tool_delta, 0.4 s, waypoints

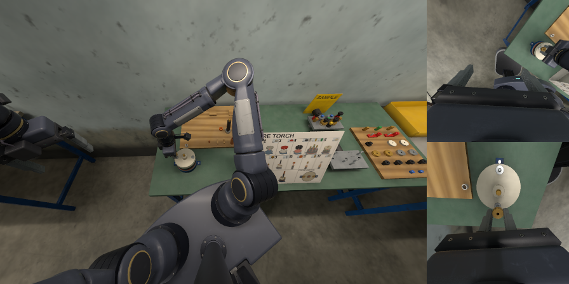R -192 634 313, 0 100 0, 17 0 -98, 24. L -408 357 164, 0 100 0, 85 0 52, 110. Base. Head -32 59. Camera 766, 0 86 51, 100 0 0

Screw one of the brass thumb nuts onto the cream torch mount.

R501500502500500500489 L500500500 B500500500 E500500
